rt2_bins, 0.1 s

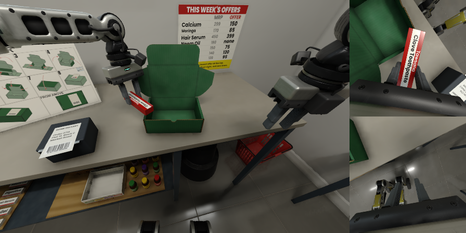R 336 -265 147, 7 0 -100, 1 -100 0, 35. L 491 154 121, -12 -11 -99, -76 65 2, 35. Base. Head 0 42. Camera 124 0 363, 74 0 -67, 0 -100 0

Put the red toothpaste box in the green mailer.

0 128 128 128 128 128 128 174 125 108 126 127 133 158 197 128 128 128 128 128
